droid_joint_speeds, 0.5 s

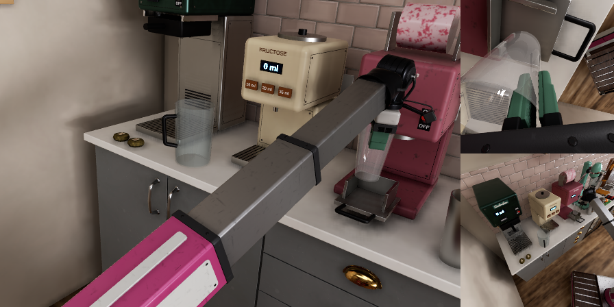R joints 55 113 232 232 4 -108 56, 484 -768 223, 9 -3 -100, -93 34 -10, 8. Camera -403 -229 561, 91 -17 -38, -15 -99 7

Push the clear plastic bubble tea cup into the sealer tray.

[0.02, -0.01, 0.009, 0.009, 0.00, 0.01, -0.02, 1.00]
